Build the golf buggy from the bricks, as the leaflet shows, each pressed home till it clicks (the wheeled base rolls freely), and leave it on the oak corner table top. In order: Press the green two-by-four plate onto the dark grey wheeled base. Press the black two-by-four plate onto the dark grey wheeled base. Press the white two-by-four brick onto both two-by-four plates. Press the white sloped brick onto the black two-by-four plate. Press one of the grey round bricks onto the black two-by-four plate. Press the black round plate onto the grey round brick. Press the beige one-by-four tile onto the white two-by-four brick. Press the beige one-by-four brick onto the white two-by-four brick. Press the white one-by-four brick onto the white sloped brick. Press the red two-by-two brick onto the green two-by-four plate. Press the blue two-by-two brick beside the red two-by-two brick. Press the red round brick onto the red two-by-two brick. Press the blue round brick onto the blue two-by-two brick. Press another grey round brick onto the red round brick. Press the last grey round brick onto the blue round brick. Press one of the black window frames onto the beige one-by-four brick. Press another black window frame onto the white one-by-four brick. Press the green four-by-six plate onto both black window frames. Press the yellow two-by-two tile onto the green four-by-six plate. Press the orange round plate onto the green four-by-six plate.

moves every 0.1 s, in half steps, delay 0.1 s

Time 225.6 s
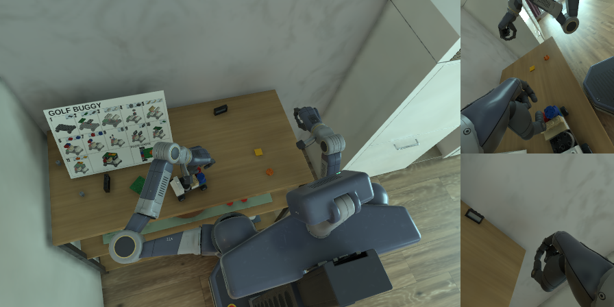C562 R591777442486587548469450581000t517540605i520551608m507544567r490542560l478540555e619813361 L494783383500600499412499453010t517471607i518435608m507456574r490460566l479461560e442747303

Rt501502500 B497547463
B497553459
B498554458
B498550461
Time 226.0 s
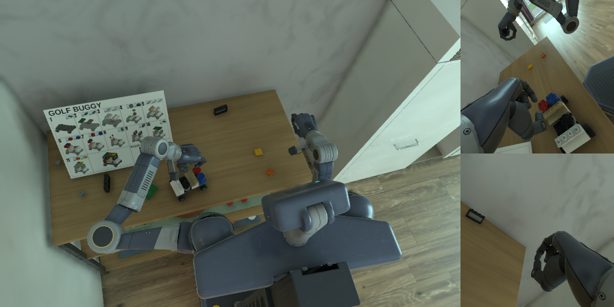C562 R586777433491586550476450583000t517540606i520551608m507544567r490542560l478540555e609813351 L484783384500600499408500462010t517471607i518435608m507456574r490460566l479461560e427747310

B498541468
B498528478
B499512489
hold
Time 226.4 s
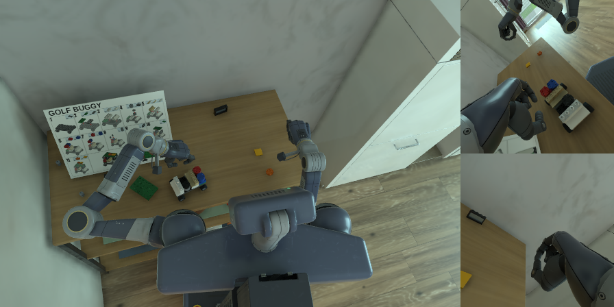C562 R580777426497587550485450585000t517540606i520551608m507544567r490542560l478540555e595813341 L474784388501600499404500471010t517471607i518435608m507456574r490460566l479461560e411747320

hold
hold
hold
L497500497
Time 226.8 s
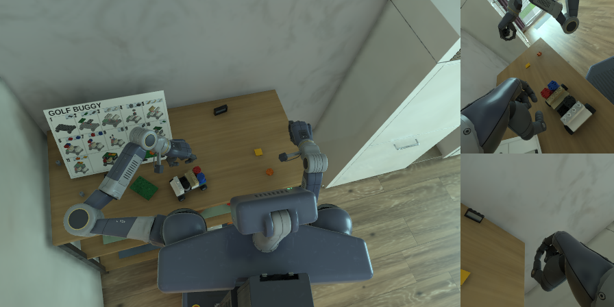C562 R582777426497587550486450585000t517540606i520551608m507544567r490542560l478540555e596813342 L476783388500600499404500472010t517471607i518435608m507456574r490460566l479461560e411747319

hold
Rt500501499
hold
hold
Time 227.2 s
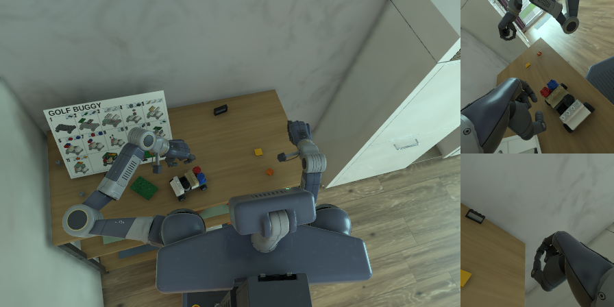C562 R582777426497587550485450585000t517540606i520551608m507544567r490542560l478540555e596813342 L475783388500600499404500472010t517471607i518435608m507456574r490460566l479461560e411747319

L477500492506488500500t500502500i500498500
L448500484515472500500t499504500i499496500
L420500476525458499500e504532374
L405502471531452496500e522546354
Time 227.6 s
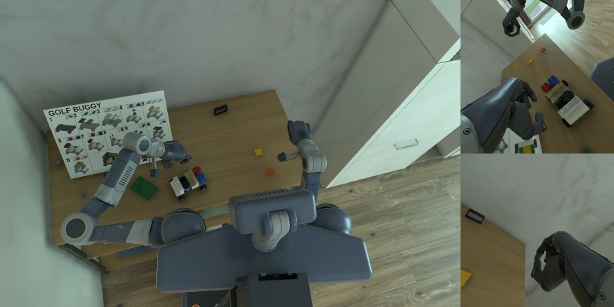C562 R582777426497587550485450585000t517540606i520551608m507544567r490542560l478540555e596813342 L468784386500600507409503458014t517474607i517432608m507456574r490460566l479461560e411751302

L426502476526464496500e530544385
L456502485518478497500e526532430
L469502493512484497500
L471502492510486498500
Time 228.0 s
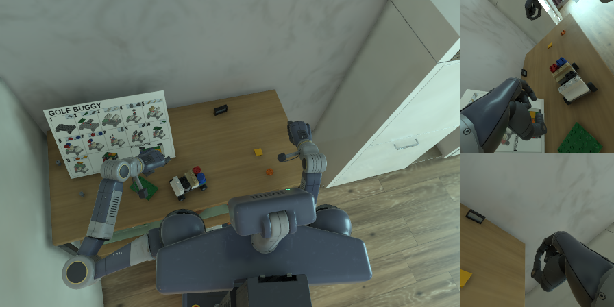C562 R582777426497587550485450585000t517540606i520551608m507544567r490542560l478540555e596813342 L453784382499597525423515438016t517475607i517431608m507456574r490460566l479461560e417760283

L470500490512488497500e530568477
L470500488512486497500e550626506
L468502489511484496500e561634523
L454504488512478493500e575624531
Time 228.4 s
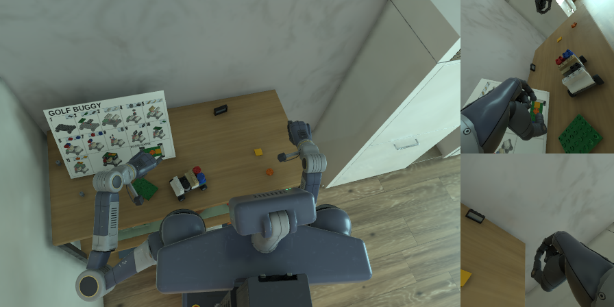C562 R582777426497586550485450585000t517540606i520551608m507544567r490542560l478540555e596813342 L445784381498594533430523432016t517475607i517431608m507456574r490460566l479461560e427782282

L433506483516472492500e586618539
L422508477519466488500e589598540
L408512474513460484500e569568539
L391516474505454479500e542542546
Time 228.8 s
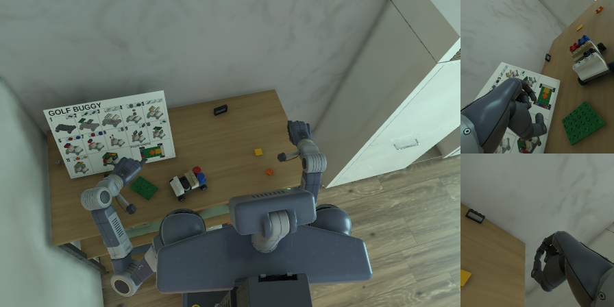C562 R582777426497587550485450585000t517540606i520551608m507544567r490542560l478540555e596813342 L430786378497589545450538422016t517475607i517431608m507456574r490460566l479461560e446804291

L383518475493452477500e510518548
L381520476480450478500e482498548
L382526480470448479500e463484543
L385532481463446482500
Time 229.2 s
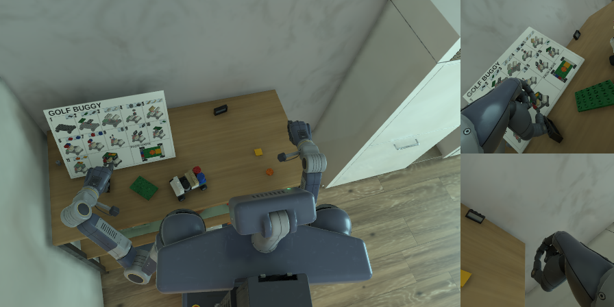C562 R582777426497586550485450585000t517540606i520551608m507544567r490542560l478540555e596813342 L404791372498593536490536407016t517475607i517431608m507456574r490460566l479461560e444805301

L395540484461448488500
L406550485462450491500
L434552492468464495500
L466546496478482500500
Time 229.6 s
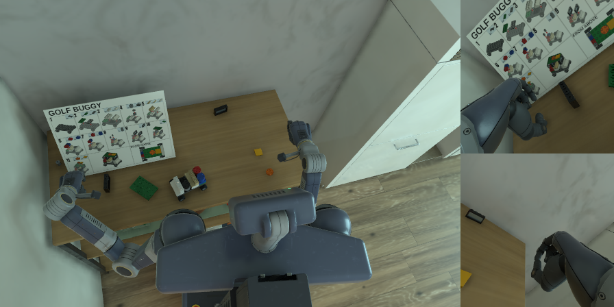C562 R582777426497586550485450585000t517540606i520551608m507544567r490542560l478540555e596813342 L382803367501600508528507404016t517475607i517431608m507456574r490460566l479461560e436799303

L487528501488494503500
L498510501
Rt501502500
hold
